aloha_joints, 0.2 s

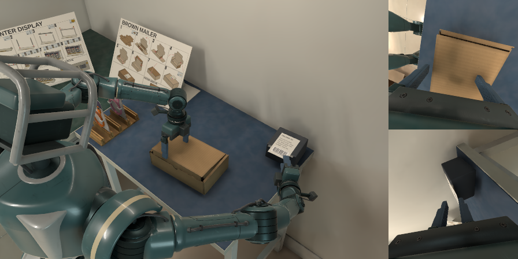R joints 72 37 -126 47 -112 -41 130, 684 -292 93, 82 54 -20, -24 1 -97, 26. L joints 83 14 -102 66 98 -81 -38, 505 63 104, -18 -1 -98, 98 2 -18, 110. Torso joints 452. Base. Camera -162 -605 1158, 53 45 -72, 62 -79 -4
[1.451, 0.244, -1.776, 1.154, 1.715, -1.413, -0.656, 1.00, 1.249, 0.649, -2.196, 0.817, -1.949, -0.711, 2.276, 0.23, 0.452, 0.000, 0.000, 0.000]

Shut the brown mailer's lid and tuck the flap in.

[1.454, 0.243, -1.763, 1.143, 1.740, -1.447, -0.664, 1.00, 1.249, 0.650, -2.195, 0.817, -1.947, -0.716, 2.278, 0.23, 0.452, 0.000, 0.000, 0.000]
